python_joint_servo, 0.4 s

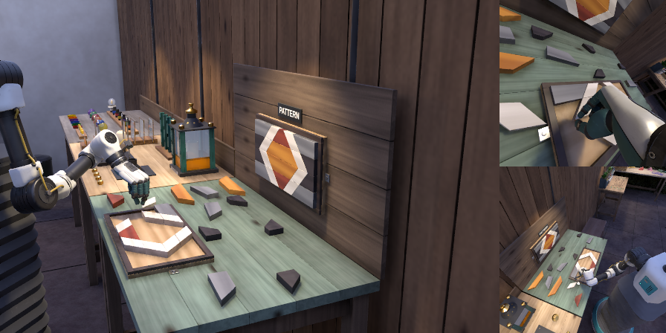R joints -7 15 113 -24 -105 86, 311 -403 65, 1 -2 -100, -1 -100 2, 0, tips 15 36 124, 16 55 125, 6 44 74, -10 40 66, -21 39 60. Torso joints 460. Base. Camera -1015 -1329 622, 89 36 -27, 37 -93 -1
arm.servo_j([-0.123, 0.261, 1.968, -0.424, -1.836, 1.506])
arm.gripper.move(0.000)
arm.move_thumb(0.015, 0.036, 0.124)
arm.move_index(0.016, 0.055, 0.125)
arm.move_middle(0.006, 0.044, 0.074)
arm.move_ring(-0.010, 0.040, 0.066)
arm.move_little(-0.021, 0.039, 0.060)
torso.move(0.460)
base.move(0.000, 0.000, 0.000)

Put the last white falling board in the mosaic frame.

arm.servo_j([-0.088, 0.239, 1.931, -0.445, -1.835, 1.502])
arm.gripper.move(0.028)
arm.move_thumb(0.015, 0.014, 0.124)
arm.move_index(0.015, 0.080, 0.125)
arm.move_middle(0.006, 0.043, 0.074)
